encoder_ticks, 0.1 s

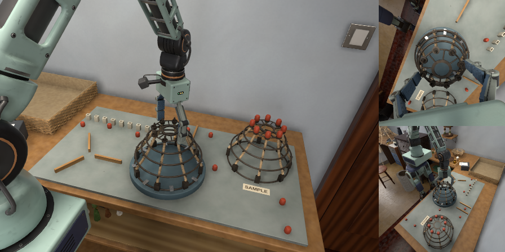R joints 22 36 7 105 -6 39 33, 495 -141 191, 0 0 -100, 71 71 0, 126. Torso joints 424. Base. Camera -164 -320 686, 81 15 -57, 23 -97 8
2299,2458,2125,3243,1976,2496,2428,126,424,0,0,2048

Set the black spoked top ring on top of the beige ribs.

2299,2459,2124,3242,1975,2495,2428,138,424,0,0,2048
